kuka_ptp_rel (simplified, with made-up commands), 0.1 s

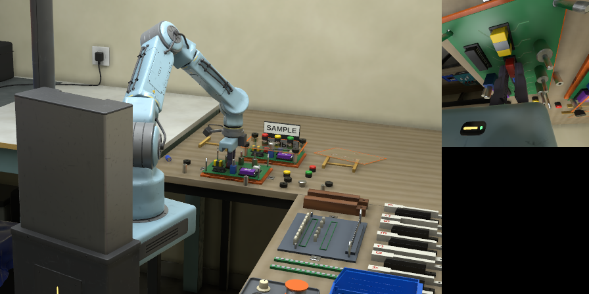R joints -30 56 -41 97 34 54 28, 603 34 36, 0 0 -100, 97 24 0, 11. Torso joints 577. Base. Camera -1338 -1069 775, 82 48 -30, 52 -85 4

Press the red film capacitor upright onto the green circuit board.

PTP_REL {A1 -0.24, A2 -0.62, A3 -0.33, A4 0.23, A5 -0.42, A6 0.30, A7 0.22}
GRIP(0.0)
